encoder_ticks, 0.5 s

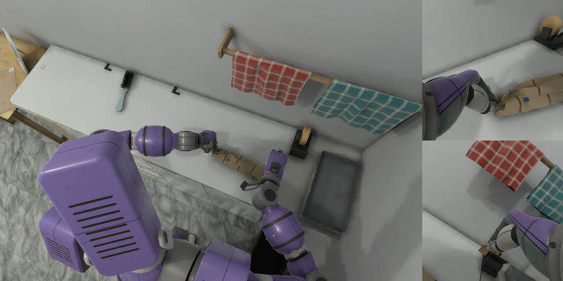R joints 32 54 -41 123 -15 -54 73, 507 -215 945, 54 0 -84, 84 -1 54, 0, tips 14 39 126, 17 51 125, 4 46 125, -13 47 122. L joints 74 36 -84 100 38 -57 80, 476 35 841, -18 -30 -94, -98 1 19, 0, tips 14 -39 125, 20 -50 126, 3 -48 125, -13 -47 121. Torso joints 483. Base. Camera 144 -190 1965, 30 21 -93, 39 -92 -8
2414,2666,1585,3449,1874,1437,2874,0,14,39,126,17,51,125,4,46,125,-13,47,122,2895,2461,1087,3190,2485,1403,2959,0,14,-39,125,20,-50,126,3,-48,125,-13,-47,121,483,0,0,2048

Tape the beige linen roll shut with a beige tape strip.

2309,2573,1551,3472,1598,1415,2951,0,17,66,116,20,36,119,5,40,122,-13,47,122,2877,2478,1102,3178,2518,1457,2951,0,17,-58,119,20,-41,122,4,-44,123,-13,-47,121,484,0,0,2048
